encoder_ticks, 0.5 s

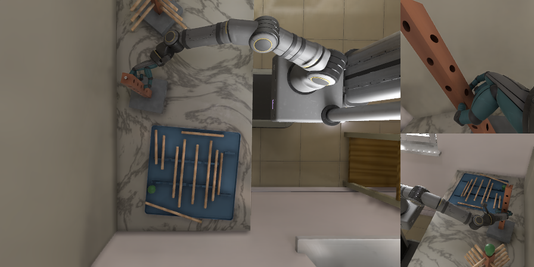R joints 22 69 26 52 74 40 -35, 729 73 207, 16 94 -28, 99 -17 0, 17, tips 14 18 91, 15 58 92, 5 38 53. Torso joints 571. Base. Camera 516 213 1106, -3 3 -100, -100 -2 3
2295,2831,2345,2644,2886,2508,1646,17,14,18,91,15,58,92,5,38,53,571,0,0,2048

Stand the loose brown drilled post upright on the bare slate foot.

2293,2861,2348,2632,2889,2505,1627,2,15,42,80,19,34,77,5,38,53,570,0,0,2048
